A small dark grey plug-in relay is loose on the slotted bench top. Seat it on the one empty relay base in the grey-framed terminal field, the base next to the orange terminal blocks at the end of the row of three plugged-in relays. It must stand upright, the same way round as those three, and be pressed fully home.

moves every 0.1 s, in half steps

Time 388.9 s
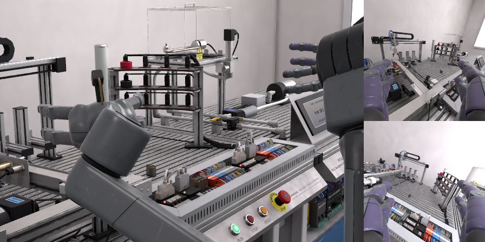C514 R574558631404507528525471592151t522413676i522587676m478587676r478413676e672610529 L459564514473507596596494527151t522588676i522412676m478412676r478588676e556608400

Rt500501500i500499500m500499500r500501500
R491502501501498497500t500509500i500491500m500491500r500509500
R478506503501496494500t500512500i500488500m500488500r500512500
R458512506502492492500t500511500i500489500m500489500r500511500
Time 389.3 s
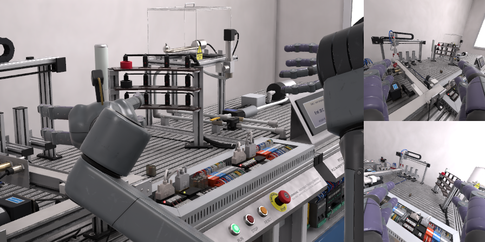C514 R570560631404510526522469593135t522423676i522577676m478577676r478423676e672610532 L459564514473507596596494527151t522588676i522412676m478412676r478588676e556608400

R440518506502488484500t500507499i500490499m500490499r500510499
R425522509503486479500t500505500i500489500m500489500r500511500
R414526511503482476500t500505500i500489500m500489500r500511500
R411528514504480473500t500506500i500488500m500488500r500512500
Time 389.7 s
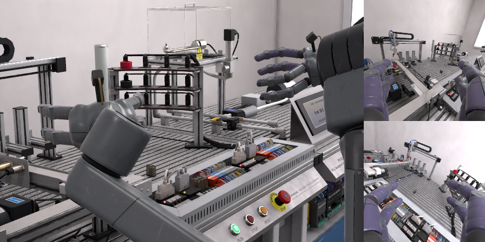C514 R552565633404525514505465594114t522430676i522564676m478564676r478436676e675607553 L459564514473507596596494527151t522588676i522412676m478412676r478588676e556608400

R412528512505480471500t500508500i500489500m500489500r500511500
R416528510505480471500t500508500i500489500m500489500r500511500
R420528510504478473500t500509500i500488500m500488500r500512500e469454619
R423530510504478473500t500509500i500488500m500488500r500512500e460452610
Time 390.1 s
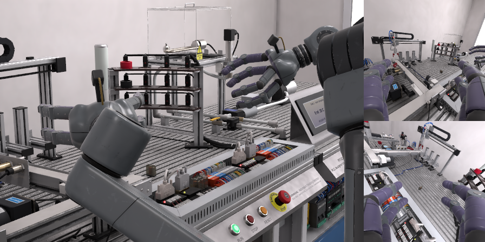C514 R534573635410544500482463591089t522441676i522550676m478550676r478450676e671598582 L459564514473507596596494527151t522588676i522412676m478412676r478588676e556608400

R425528509504480473500t500509500i500488500m500488500r500512500e456444604
R431526508505482475500t500509500i500488500m500488500r500512500e458438592
R441524505505484478500t500509500i500488500m500488500r500512500e465434581
R448522505502486482500t500512500i500495500m500495500r500505500e462442566
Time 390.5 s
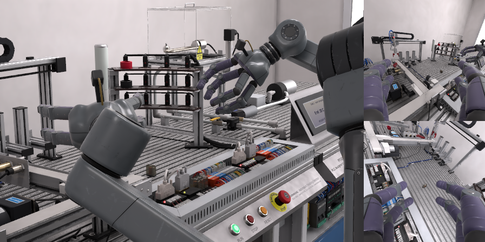C514 R520579636421560490463466586064t522453676i522536676m478536676r478464676e662584603 L459564514473507596596494527151t522588676i522412676m478412676r478588676e556608400

R449524507502486482500t500512500i500495500m500495500r500505500e444462549
R447526506504486481500t500512500i500496500m500496500r500504500e427480539
R444526506502486482500t500502500i500494499m500494499r500506499
R440530506503484479500t500502500i500498500m500498500r500502500
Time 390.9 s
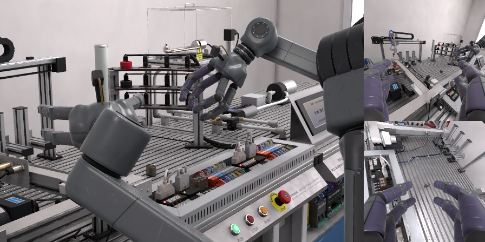C514 R508586638432572482448471581048t522463676i522531676m478531676r478469676e647579612 L459564514473507596596494527151t522588676i522412676m478412676r478588676e556608400

R436534504505482478500t500504499i500495499m500495499r500505499
R430540503505482478500t500513497i500485496m500485496r500515496
R423548503505482475500t500501500i500499500m500499500r500501500
R420554502507482474500t500499501i500506501m500506501r500495501
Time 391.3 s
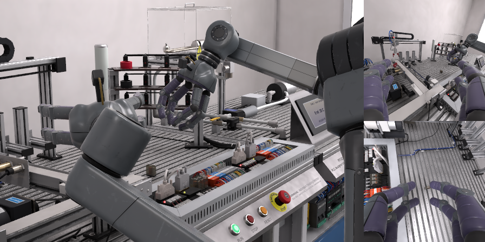C514 R492596638450583475432481571035t522470675i522524674m478524674r478476674e622575615 L459564514473507596596494527151t522588676i522412676m478412676r478588676e556608400

R422562499505482475500
R433566496504484481500i500505501m500505501r500495501
R449564495504490488500
R468554495503496493500
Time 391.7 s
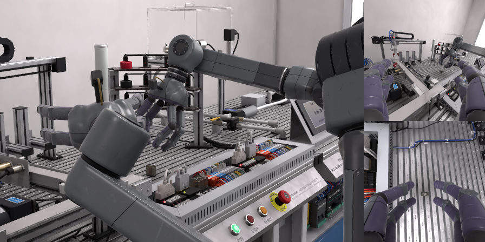C514 R480611637465590472423489562044t522468676i522532676m478532676r478469676e599568612 L459564514473507596596494527151t522588676i522412676m478412676r478588676e556608400

R482540495503500498500
R492524496
hold
R500502500
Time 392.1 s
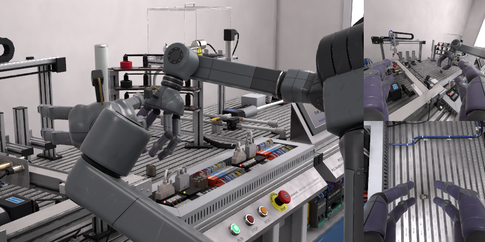C514 R478615637466590473423489562044t522468676i522532676m478532676r478469676e596569611 L459564514473507596596494527151t522588676i522412676m478412676r478588676e556608400

hold
hold
hold
R499510498
R495522496e493512490
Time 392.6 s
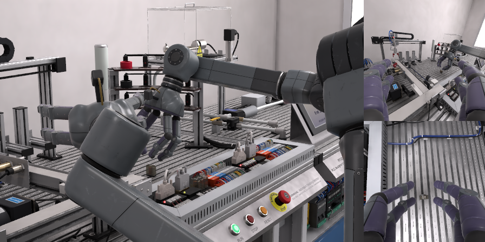C514 R478617637466590474423489563044t522468676i522532676m478532676r478469676e597569611 L459564514473507596596494527151t522588676i522412676m478412676r478588676e556608400

R492534496e493512490
R492538496e501496502
R496534498e506482513
R501524502e510478515
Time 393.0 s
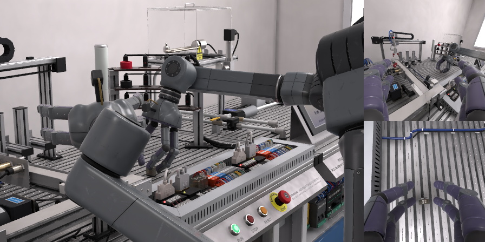C514 R476624636466590474423489563044t522468676i522532676m478532676r478469676e596569611 L459564514473507596596494527151t522588676i522412676m478412676r478588676e556608400

R501512502e507486510
R500502500498500501500
hold
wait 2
Rm500495502r500505502
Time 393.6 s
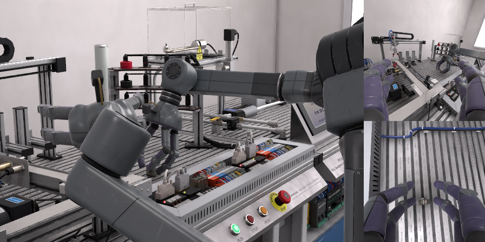C514 R476625636465590473423489563044t522468676i522532676m478532676r478469676e597567612 L459564514473507596596494527151t522588676i522412676m478412676r478588676e556608400

Rm500490499r500510499
Rm500489498r500511498
Rm500488497r500512497
Rm500490498r500510498
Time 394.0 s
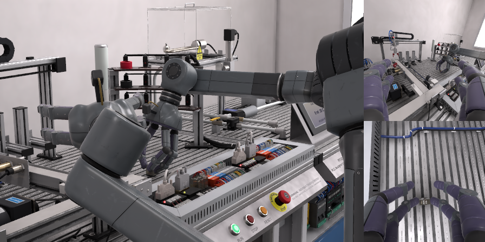C514 R476625636465590473423489563044t522468676i522532676m478522675r478478675e597567612 L459564514473507596596494527151t522588676i522412676m478412676r478588676e556608400

Rm500489497r500511497
Rr500511496
hold
hold
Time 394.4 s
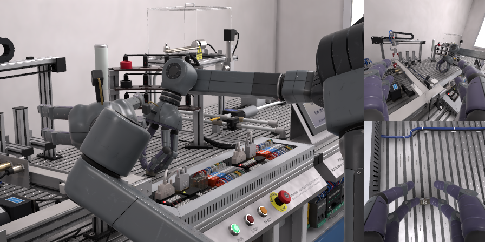C514 R476625636465590473423489563044t522468676i522532676m478521676r478479675e597567612 L459564514473507596596494527151t522588676i522412676m478412676r478588676e556608400

R500486500m500489496
R502468499
R507448493
R515436483
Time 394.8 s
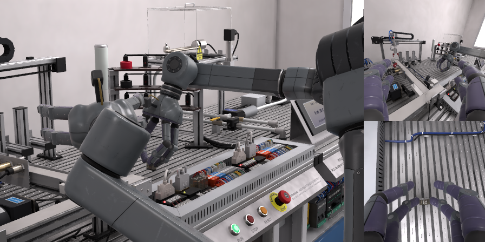C514 R477619635465590473423489563044t522468676i522532676m478521675r478479675e598566613 L459564514473507596596494527151t522588676i522412676m478412676r478588676e556608400

R530432466
R543440450
R555456438
R562472430
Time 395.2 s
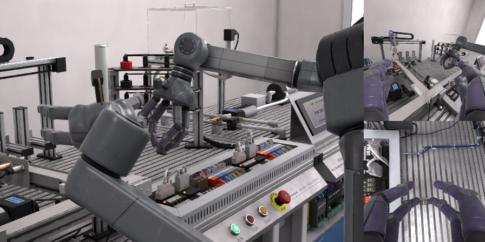C514 R486606625465590474423488563044t522468676i522532676m478521675r478479675e611565618 L459564514474507596596494527151t522588676i522412676m478412676r478588676e556608400

R565486428499500498500
R567496427
R567504427
R565508431
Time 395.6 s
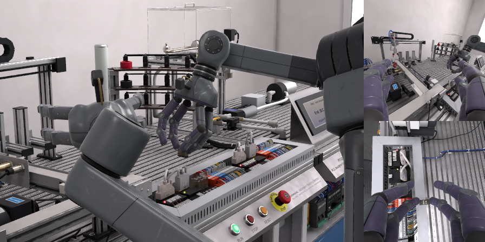C514 R501604609465590475423488563044t522468676i522532676m478521675r478479675e627566620 L459564514474507596596494527151t522588676i522412676m478412676r478588676e556608400

R560512441
R550518452
R535522470
R519520485
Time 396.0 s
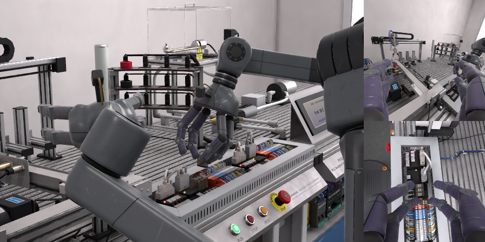C514 R512608598465590474423488563044t522468676i522532676m478521675r478479675e639566620 L460564514474507596596494527151t522588676i522412676m478412676r478588676e556608400

R507514493
hold
hold
hold
hold
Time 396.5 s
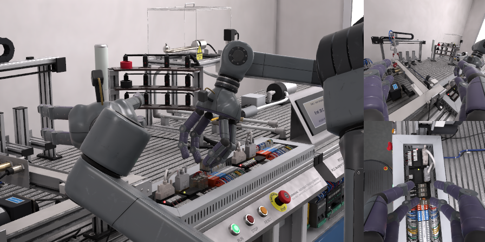C514 R512610597466590474423489563044t522468676i522532676m478521675r478479675e640566620 L459564514473507596596494527151t522588676i522412676m478412676r478588676e556608400

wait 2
R500502500
R500506500
R502510499500498500500
R502510499
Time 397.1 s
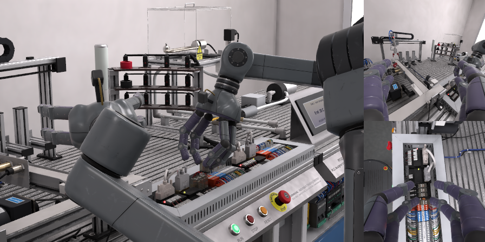C514 R513611597466590473423489562044t522468676i522532676m478521675r478479675e640566619 L459564514473507596596494527151t522588676i522412676m478412676r478588676e556608400

R500510500e499510496
R500510500
R500510500
R500510500
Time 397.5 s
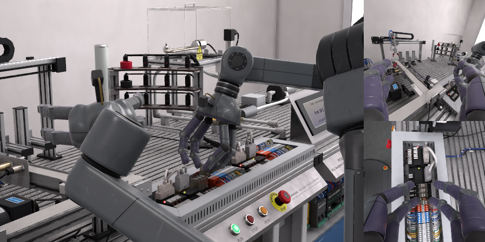C514 R513613597466590473423489562044t522468676i522532676m478521675r478479675e640568619 L459564514473507596596494527151t522588676i522412676m478412676r478588676e556608400

R500510500
R500510500
R502510499
R501510497
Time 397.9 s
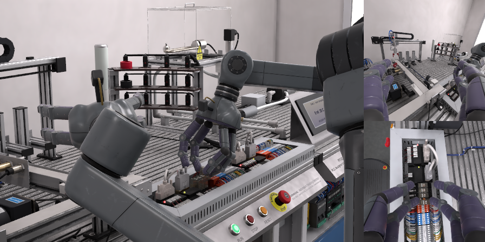C514 R513616597466590473423489562044t522468676i522532676m478521675r478479675e640569618 L459564514473507596596494527151t522588676i522412676m478412676r478588676e556608400

R500510500
R500510500
R500510500
R500510500
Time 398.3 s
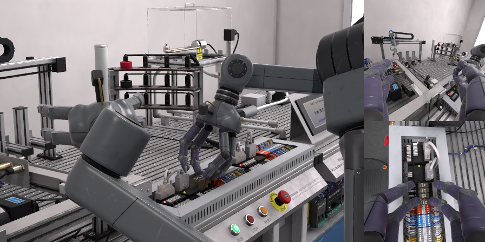C514 R513618597466590473423489562044t522468676i522532676m478521675r478479675e641569618 L459564514473507596596494527151t522588676i522412676m478412676r478588676e556608400

R500510500
R500510500
R500512500
R500512500
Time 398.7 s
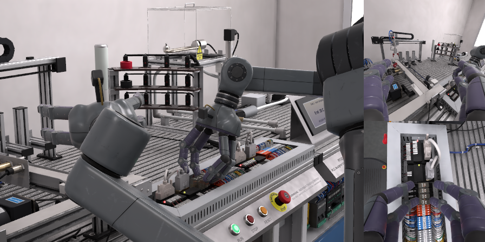C514 R512620597466590473422489562044t522468676i522532676m478521675r478479675e641570618 L459564514473507596596494527151t522588676i522412676m478412676r478588676e556608400

R500508500
R501506502
R501502502
R501496502
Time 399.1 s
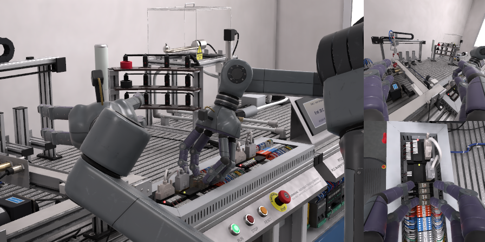C514 R512621597466590473422489562044t522468676i522532676m478521675r478479675e641570618 L459564514473507596596494527151t522588676i522412676m478412676r478588676e556608400

R501494502
R501490502
R501490502
hold
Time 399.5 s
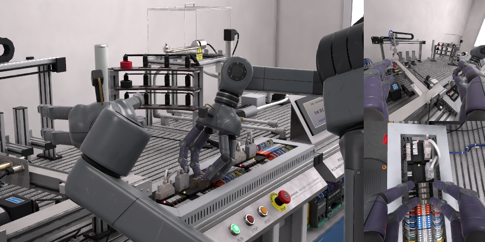C514 R513619597466590473423489562044t522468676i522532676m478521675r478479675e641569618 L459564514473507596596494527151t522588676i522412676m478412676r478588676e556608400

hold
hold
R500490500499498498500
R500480500497498495500
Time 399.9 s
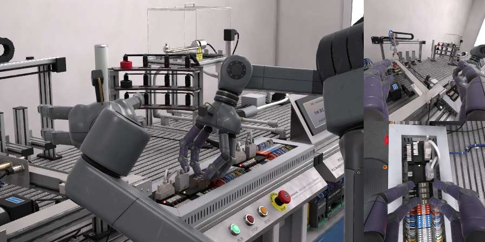C514 R513618597467590472422490562044t522468676i522532676m478521675r478479675e640569618 L459564514473507596596494527151t522588676i522412676m478412676r478588676e556608400

R498478501494498494500
R498480501494498494500
R498480501496498493500
R500478500496496493500
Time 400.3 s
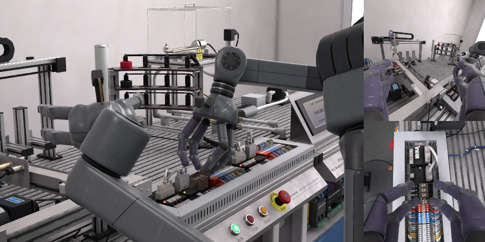C514 R512613597472590468421496561044t522468676i522532676m478521675r478479675e637569619 L459564514473507596596494527151t522588676i522412676m478412676r478588676e556608400

R500480500496496493500
R500482500497498495500
R500490500
hold
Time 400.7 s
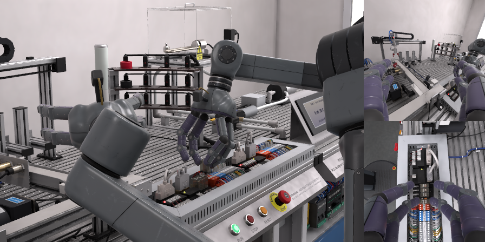C514 R513610597475591466420500559044t522468676i522532676m478521675r478479675e634568619 L459564514473507596596494527151t522588676i522412676m478412676r478588676e556608400

hold
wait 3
R498504501
R499510503
R500510500
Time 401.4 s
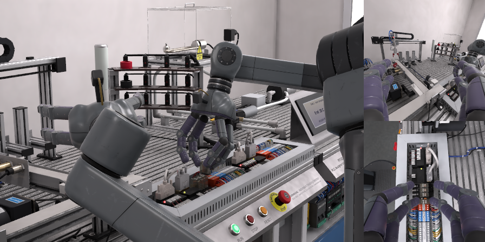C514 R512612598475591466420500560044t522468676i522532676m478521675r478479675e634569619 L459564514473507596596494527151t522588676i522412676m478412676r478588676e556608400

R502510499
R502510499
R500510500
R498508501
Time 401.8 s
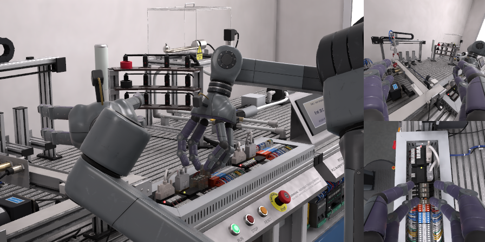C514 R512614597475591466420500559044t522468676i522532676m478521675r478479675e634569619 L459564514473507596596494527151t522588676i522412676m478412676r478588676e556608400

R500510500
R500510500
R500510500
R500508500
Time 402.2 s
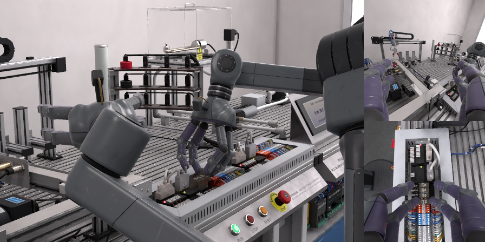C514 R512616597475591466420500560044t522468676i522532676m478521675r478479675e634570618 L459564514473507596596494527151t522588676i522412676m478412676r478588676e556608400

R500510500
R500510500
R500510500
R500510500
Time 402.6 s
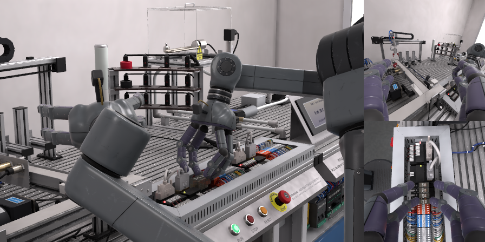C514 R512618597475591466420500559044t522468676i522532676m478521675r478479675e634570618 L459564514473507596596494527151t522588676i522412676m478412676r478588676e556608400

R502510499
R502510499
R500510500
R501510502
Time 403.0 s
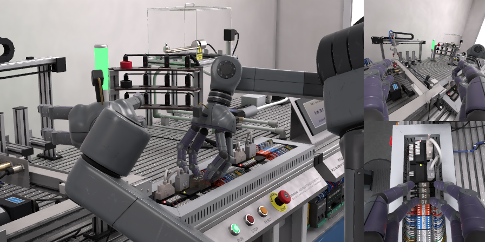C514 R512620597474591466420500559044t522468676i522532676m478520675r478479675e635571618 L459564514473507596596494527151t522588676i522412676m478412676r478588676e556608400

R501512502
hold
R501508502
R501504502
R501500502
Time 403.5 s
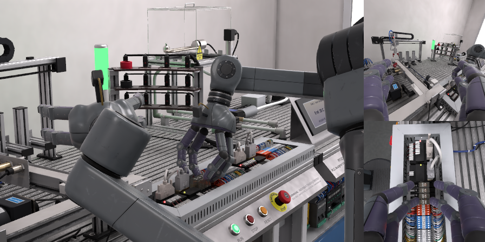C514 R512620597475591466419500559044t522468676i522532676m478520675r478479675e635571618 L459564514473507596596494527151t522588676i522412676m478412676r478588676e556608400

R500496500
R500494500
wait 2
Rm500492497r500508497
Rm500497499r500503499
Rt500499500i500501500m500501500r500499500
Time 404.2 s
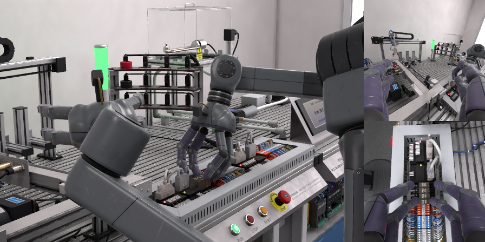C514 R512619597475590466420500559044t522468676i522532676m478521675r478478675e635571618 L459564514474507596596494527151t522588676i522412676m478412676r478588676e556608400

Rt500497500i500503500m500502500r500498500
Rt500496500i500504500m500503500r500497500
Rt500495500i500505500m500504500r500496500
Rt500492500i500509500m500517500r500484500
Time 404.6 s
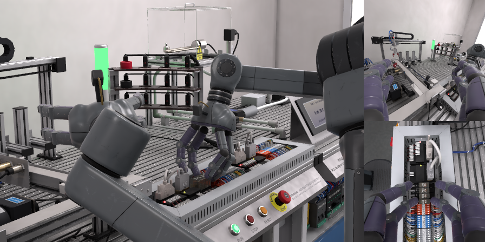C514 R512619597475590466420500560054t522463676i522536676m478525675r478474675e635570618 L459564514473507596596494527151t522588676i522412676m478412676r478588676e556608400

Rt500495500i500505500
Rt500498500i500503500m500513500r500488500
hold
R500498500
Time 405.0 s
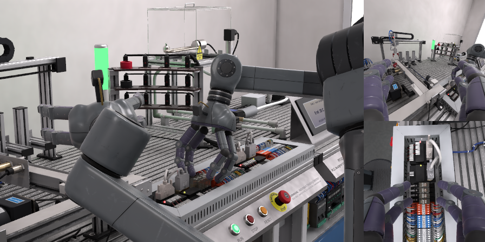C514 R512619597475591466420500560062t522459676i522540676m478540675r478460676e635570618 L459564514473507596596494527151t522588676i522412676m478412676r478588676e556608400

R500492500
R501482502
R501466502
R504452502
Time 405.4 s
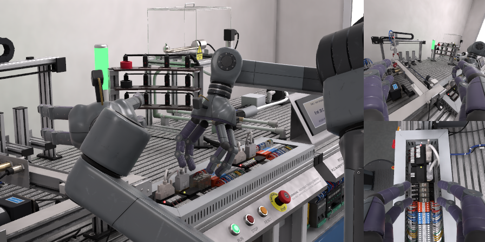C514 R513613598475591466420500560061t522459676i522540676m478540675r478460676e634569619 L459564514473507596596494527151t522588676i522412676m478412676r478588676e556608400

R506438506
R507428510
R510424515
R513426516
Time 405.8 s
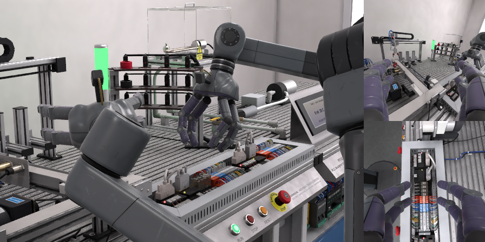C514 R515597600474591466420500560061t522459676i522540676m478540675r478460676e634565621 L459564514473507596596494527151t522588676i522412676m478412676r478588676e556608400

R513436516
R512450514
R508464512
R506476508
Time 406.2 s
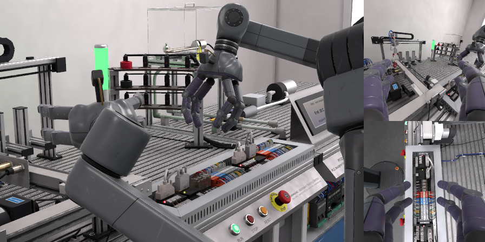C514 R517587603474591466420500560061t522459676i522540676m478540675r478460676e634561622 L459564514473507596596494527151t522588676i522412676m478412676r478588676e556608400

R502488503
hold
hold
hold
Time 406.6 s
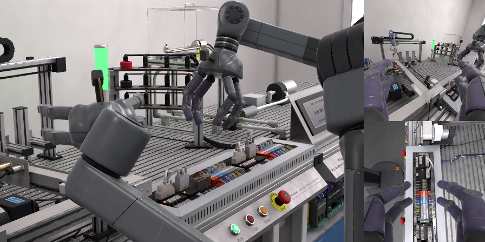C514 R517586603475591466420500560061t522459676i522540676m478540675r478460676e634560622 L459564514473507596596494527151t522588676i522412676m478412676r478588676e556608400

hold
hold
hold
hold
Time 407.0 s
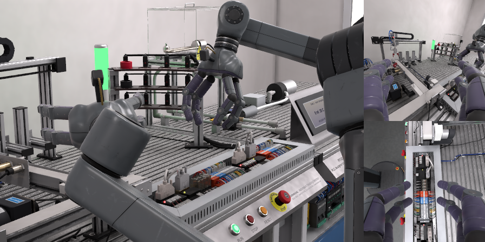C514 R517586603475591466420500560061t522459676i522540676m478540675r478460676e634560622 L459564514473507596596494527151t522588676i522412676m478412676r478588676e556608400

done
